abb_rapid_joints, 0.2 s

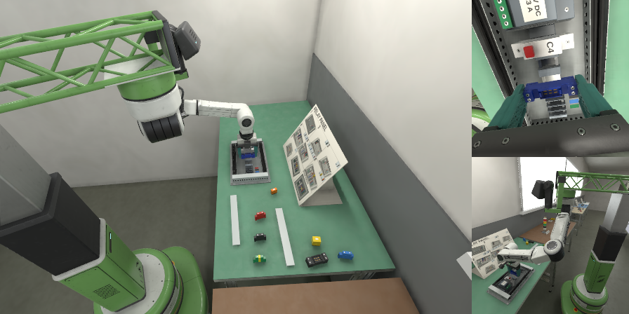R joints -86 69 108 96 -66 -76 95, 685 218 67, 0 0 -100, 93 -36 0, 73. Torso joints 533. Base. Camera 336 -599 877, 24 69 -68, 91 -40 -9
MoveAbsJ [-85.5,68.5,107.8,95.7,-66.3,-75.8,94.6], vmax, fine, tool0;
g_MoveTo 73.0;
Set_torso [532.6];
Set_base [0.0,0.0,0.0];

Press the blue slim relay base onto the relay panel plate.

MoveAbsJ [-84.9,67.8,107.4,90.0,-67.0,-74.0,99.8], vmax, fine, tool0;
g_MoveTo 63.5;
